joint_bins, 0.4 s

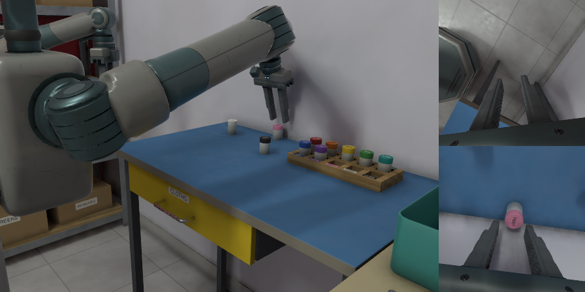R joints 110 5 -115 58 105 -71 50, 811 -19 858, 30 -1 -95, 0 100 -1, 43. L joints 119 77 -94 123 109 -106 -2, 422 432 906, 0 0 -100, 77 64 0, 30. Torso joints 486. Base. Camera -170 -836 1155, 63 72 -30, 75 -66 1

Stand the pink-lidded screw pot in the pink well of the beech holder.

121 128 127 131 122 134 133 86 128 128 128 128 128 128 128 60 128 128 128 128
